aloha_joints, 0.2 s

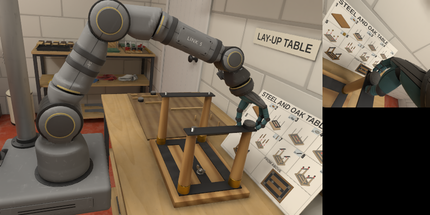R joints -4 20 -10 90 -7 35 18, 582 -49 255, -2 1 -100, 95 -30 -2, 41, tips 13 13 104, 20 65 105, 5 66 105. Torso joints 583. Base. Camera 124 -592 571, 29 87 -40, 96 -28 9
[-0.064, 0.346, -0.169, 1.577, -0.128, 0.616, 0.307, 0.50, 0.013, 0.013, 0.104, 0.020, 0.065, 0.105, 0.005, 0.066, 0.105, 0.583, 0.000, 0.000, 0.000]

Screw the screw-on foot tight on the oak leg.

[0.384, 0.406, 0.209, 1.499, 0.347, 0.703, -0.727, 0.50, 0.013, 0.012, 0.104, 0.020, 0.065, 0.105, 0.005, 0.066, 0.105, 0.583, 0.000, 0.000, 0.000]
